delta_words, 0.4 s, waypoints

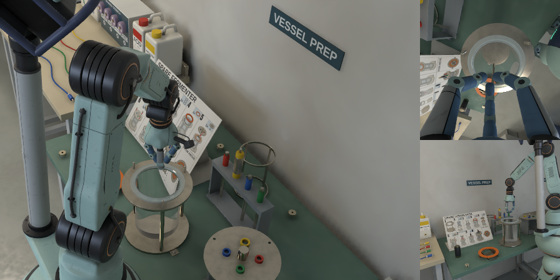R -57 969 1036, 3 100 6, -87 6 -49, 13, tips 0 -14 146, 12 7 147, -12 7 146. Base. Camera 2036, 5 65 76, 100 -8 0

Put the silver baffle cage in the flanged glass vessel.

R right 130 up 28 away 80 tipaway 23 cw 7 tipright 13 open 1t500500500i500500500m500500500 B500500500
